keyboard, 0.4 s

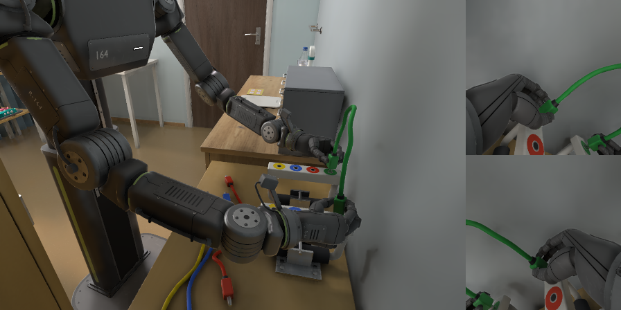R 200 319 386, 59 14 79, 80 -1 -60, 15, tips 12 24 105, 20 50 105, 5 52 105, -9 36 47, -18 35 43. L 243 322 562, 10 7 -99, -100 0 -10, 14, tips 12 -25 104, 20 -52 106, 6 -52 105, -8 -34 48, -18 -34 44. Base. Camera 1246, 0 49 87, 100 0 0

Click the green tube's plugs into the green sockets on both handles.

R> d2 f3 s1 x14 L> a1 f4 w1 x14
